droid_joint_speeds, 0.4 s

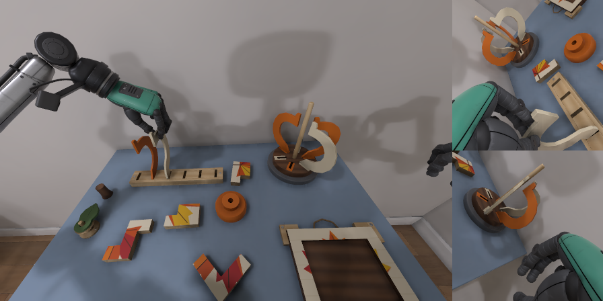R joints 147 108 -120 126 98 -55 -31, 472 -339 146, 33 0 -94, 67 71 23, 19, tips 15 30 124, 24 64 126, 6 64 125, -10 40 66, -21 39 59. L joints 63 69 -27 106 104 -85 -50, 506 280 162, 18 5 -98, -20 98 1, 0, tips 16 -38 124, 23 -54 125, 7 -53 125, -10 -40 64, -21 -39 58. Torso joints 148. Base. Head 12 28. Camera 200 19 411, 72 18 -67, 20 -98 -5

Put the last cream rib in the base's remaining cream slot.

[0.00, 0.00, 0.00, 0.00, 0.00, 0.00, 0.00, 0.80, 0.000, 0.000, 0.000, 0.000, 0.000, 0.000, 0.000, 0.000, 0.000, 0.000, 0.000, 0.000, 0.000, 0.000, 0.000, 0.37, -0.40, -0.32, 0.38, -0.87, 0.11, 1.46, 1.00, 0.004, -0.014, -0.016, -0.003, 0.010, -0.007, 0.000, 0.011, -0.009, 0.000, 0.000, -0.007, 0.003, -0.003, -0.008, 0.000, 0.000, 0.000, 0.000, 0.00, 0.00]
